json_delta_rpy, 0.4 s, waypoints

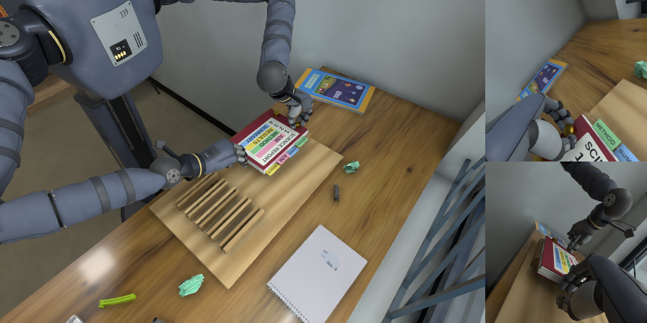R 445 -29 45, 20 46 -87, 34 80 50, 9, tips 15 35 124, 21 58 125, 4 59 125, -12 59 122, -28 61 109. L 550 175 69, 0 0 -100, -40 -92 0, 13, tips 16 -33 124, 23 -62 125, 6 -60 124, -10 -40 61, -21 -40 54. Camera 714 -415 630, -33 53 -78, 87 50 -3

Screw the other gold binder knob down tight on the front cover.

{"right": {"position": {"x": -0.4, "y": 0.9, "z": 0.3}, "rotation": {"roll": -0.1, "pitch": 0.0, "yaw": 0.0}, "grip": 0.08, "thumb": {"thumb_x": 0.2, "thumb_y": 0.4, "thumb_z": -0.4}, "index": {"index_x": 0.0, "index_y": 0.2, "index_z": 0.1}, "middle": {"middle_x": 0.2, "middle_y": -0.2, "middle_z": 0.0}, "little": {"little_x": 0.1, "little_y": 0.0, "little_z": 0.0}}, "left": {"position": {"x": -0.4, "y": 1.0, "z": 0.7}, "rotation": {"roll": -0.1, "pitch": -0.4, "yaw": -50.8}, "grip": 0.00, "thumb": {"thumb_x": 1.3, "thumb_y": -21.1, "thumb_z": -7.9}, "index": {"index_x": -1.8, "index_y": 12.0, "index_z": -4.0}, "middle": {"middle_x": 0.1, "middle_y": 7.2, "middle_z": -3.0}, "ring": {"ring_x": 0.1, "ring_y": -1.7, "ring_z": -3.9}, "little": {"little_x": -0.2, "little_y": -0.9, "little_z": -2.6}}}
